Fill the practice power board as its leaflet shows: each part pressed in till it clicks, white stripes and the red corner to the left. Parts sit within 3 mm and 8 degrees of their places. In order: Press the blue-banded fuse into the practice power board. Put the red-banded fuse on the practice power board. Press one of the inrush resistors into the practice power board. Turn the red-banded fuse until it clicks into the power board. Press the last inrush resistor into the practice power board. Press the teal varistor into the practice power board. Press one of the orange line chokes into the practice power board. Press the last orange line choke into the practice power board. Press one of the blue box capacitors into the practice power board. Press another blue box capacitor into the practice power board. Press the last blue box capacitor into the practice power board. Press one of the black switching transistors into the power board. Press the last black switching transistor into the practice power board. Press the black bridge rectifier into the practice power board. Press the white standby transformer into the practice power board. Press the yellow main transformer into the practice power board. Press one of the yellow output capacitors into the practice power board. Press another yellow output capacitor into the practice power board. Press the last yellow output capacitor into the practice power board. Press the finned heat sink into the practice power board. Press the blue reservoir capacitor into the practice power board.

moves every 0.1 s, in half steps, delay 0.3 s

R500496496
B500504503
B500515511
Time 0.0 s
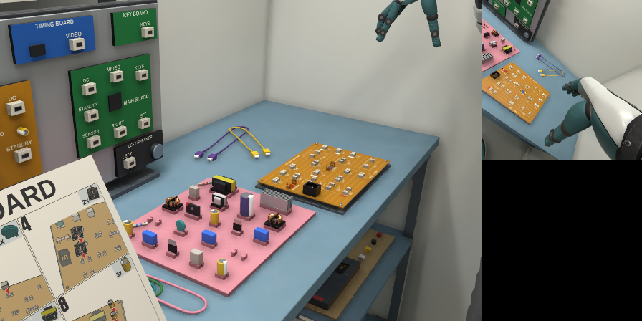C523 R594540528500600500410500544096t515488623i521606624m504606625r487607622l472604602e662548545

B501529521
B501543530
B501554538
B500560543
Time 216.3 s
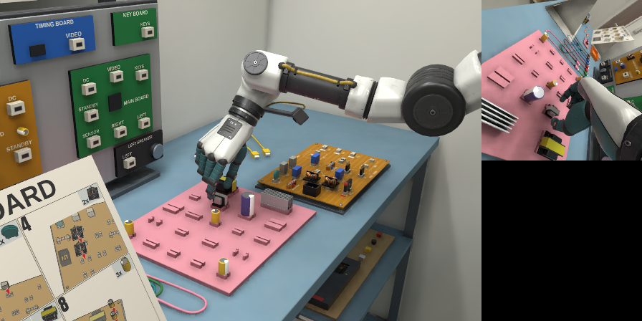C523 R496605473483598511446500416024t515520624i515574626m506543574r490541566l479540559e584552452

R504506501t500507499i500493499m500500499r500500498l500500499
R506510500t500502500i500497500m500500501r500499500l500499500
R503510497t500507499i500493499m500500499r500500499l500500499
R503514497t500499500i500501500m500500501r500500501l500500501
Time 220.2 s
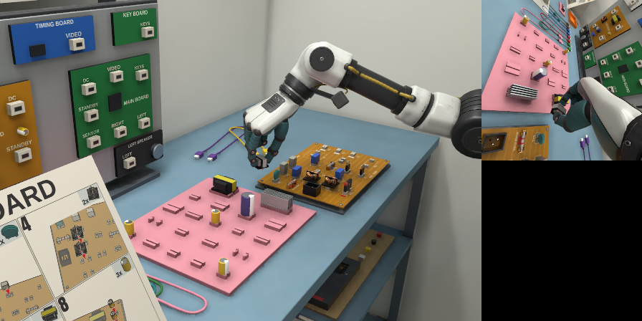C523 R519596491490598519411500454008t515530624i516562625m507545563r490542556l478542551e617566465

R561498546501538498500
R559496545501538498500
R561496546500538500500
R561498546500538500500
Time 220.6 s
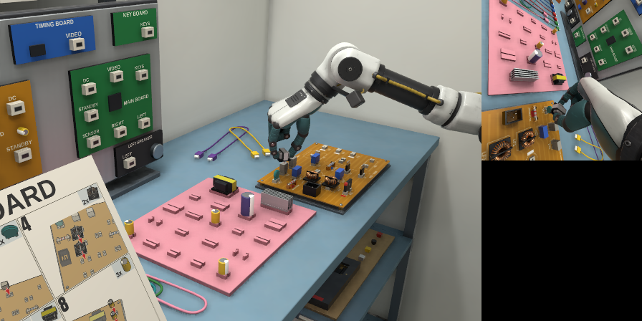C523 R531596501495598521402499479009t515530624i516562625m507546562r490542556l478542551e631564472

R561498546500538500500
R558498546500538500500
R559500548500538500500
R559504548500538500500
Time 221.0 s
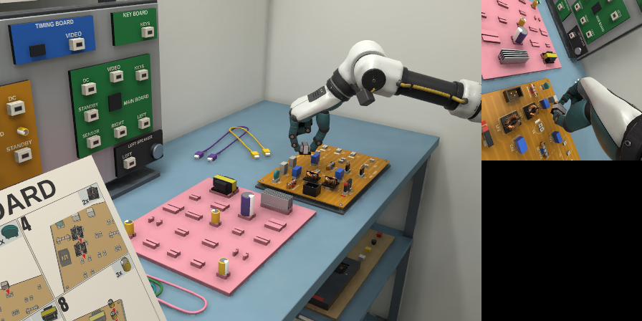C523 R544596511501598521400500506009t515530624i516562625m507546562r490542556l478542551e645558479

R559506545501538498500
R558514546501538498500
R555522544500536500500
R542532533500530500500
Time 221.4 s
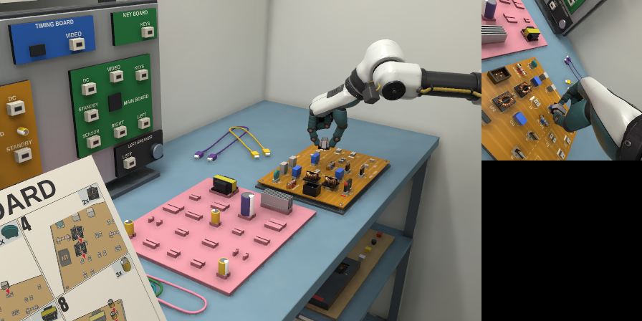C523 R556597521506598520405499532009t515530624i516562625m507546562r490542556l478542551e656548486

R527536520500520500500
R510524506500510500500
R503508500
hold
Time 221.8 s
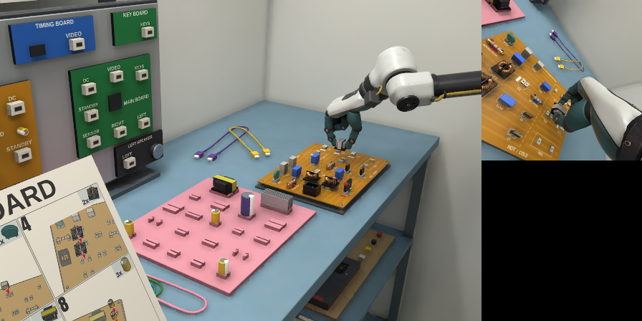C523 R566603529511598518415500553009t515530624i516562625m507546562r490542556l478542551e660547487

hold
R498500499
R498504499502500501500
hold
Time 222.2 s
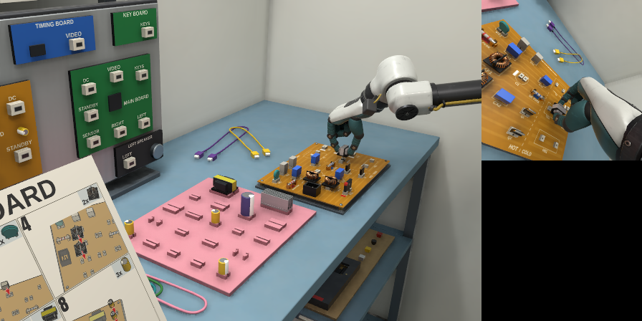C523 R567605529511598517417500555009t515530624i516562625m507546562r490542556l478542551e660548486

R501502498
R501502498
hold
R500502497
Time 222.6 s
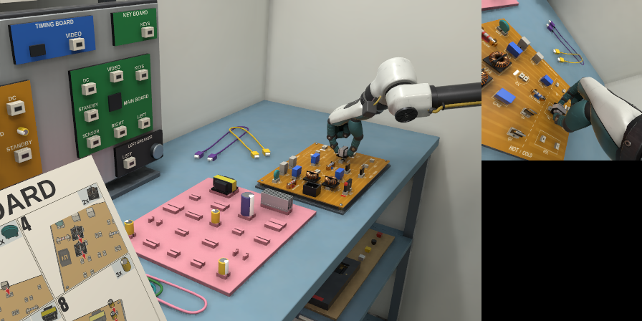C523 R567606529510598518417499555009t515530624i516562625m507546562r490542556l478542551e659549485

R500502497
hold
hold
R498498499
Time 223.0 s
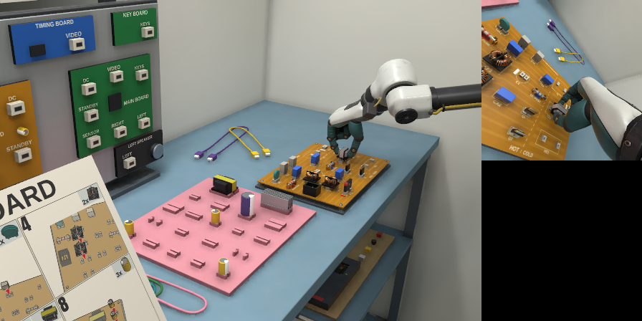C523 R567607529510598518417499555009t515530624i516562625m507546562r490542556l478542551e659550484

hold
R498502499
R498504499
R498506499
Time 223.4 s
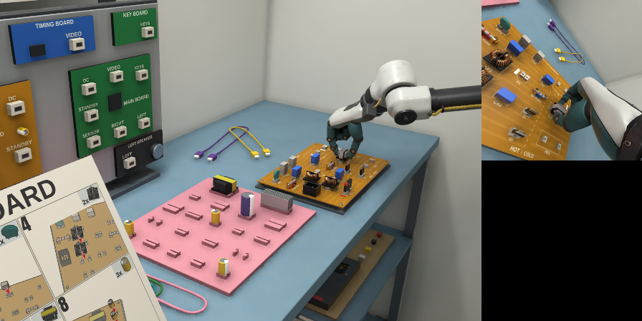C523 R567608529511598518417499555009t515530624i516562625m507546562r490542556l478542551e659551484

R500508497
R498508499
R500508500
hold
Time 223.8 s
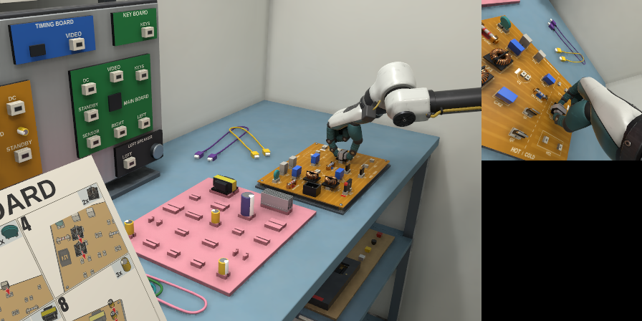C523 R567609529510598518417498555008t515530624i515562625m507546562r490542556l478542551e659552483

hold
R501504498t503512497r500501500
R501498498
R501496498
R500494497
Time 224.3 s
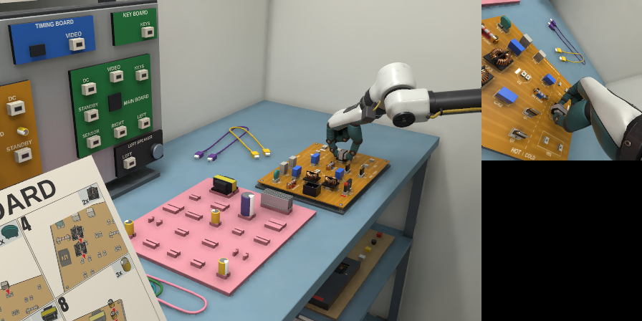C523 R567608529510598518417498555009t515530624i515562625m507546562r490543556l478542551e658552483

R500494497
hold
hold
hold
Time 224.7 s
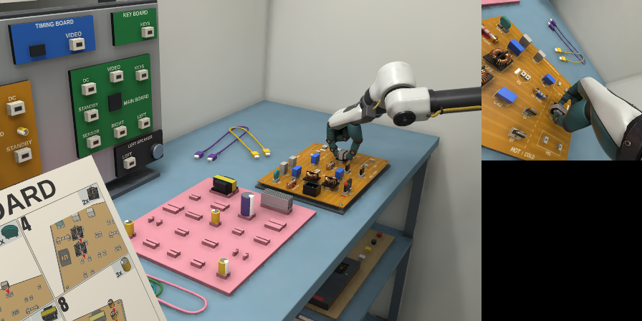C523 R567608529510598518417499555010t515530624i515563625m507546562r490543556l478542551e659551483

Rt501509497i501491497
Rt500503499i500497499
Rt500499500i500501500
Rt500497500i500503500
Rt500495500i500505500
Rt500483500i500518500m500499505r500498503l500498503
Rt500482500i500519500m500499506r500499503l500499503
Rt500486500r500498507l501498506
Rm499500506r500500504l501499503
Ri500501500m499500505r500499503
